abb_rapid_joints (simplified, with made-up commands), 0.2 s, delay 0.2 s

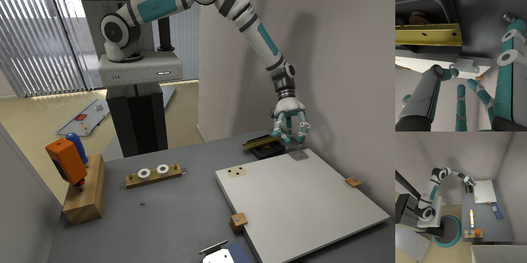R joints -63 61 76 -67 50 75, 535 531 81, 73 -14 -67, 59 63 51, 26, tips 0 -21 146, 110 -35 132, 12 17 147, -12 17 146, -110 -36 131. Torso joints 774. Camera 923 31 493, -76 26 -59, 31 95 1
MoveAbsJ [-62.6,60.7,75.8,-66.5,50.4,74.9], v10, fine, tool0;
g_MoveTo 25.5;
Set_thumb [0.0,-20.9,146.3];
Set_index [110.2,-35.4,131.7];
Set_middle [12.1,17.0,146.7];
Set_ring [-11.8,16.7,146.4];
Set_little [-110.5,-35.6,131.5];
Set_torso [773.6];

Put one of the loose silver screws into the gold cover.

MoveAbsJ [-62.5,60.8,75.2,-63.1,51.6,74.3], v80, fine, tool0;
g_MoveTo 25.7;
Set_thumb [0.0,-21.3,146.1];
Set_index [112.9,-36.3,128.8];
Set_middle [12.0,16.9,146.7];
Set_ring [-12.0,17.1,146.5];
Set_little [-113.9,-36.6,128.0];
